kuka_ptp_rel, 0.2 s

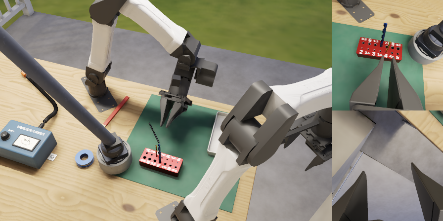R joints 0 24 76 80 89 0, 395 -296 116, 0 2 -100, 1 100 2, 75. L joints 46 16 112 58 37 82, 154 -30 111, -62 -51 -59, -63 77 0, 14. Camera -107 -538 819, 31 58 -75, 88 -48 -2

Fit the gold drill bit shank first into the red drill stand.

L: PTP_REL {A1 -1.32, A2 -0.04, A3 -1.90, A4 3.63, A5 0.23, A6 -2.16}
L: GRIP(13.2)
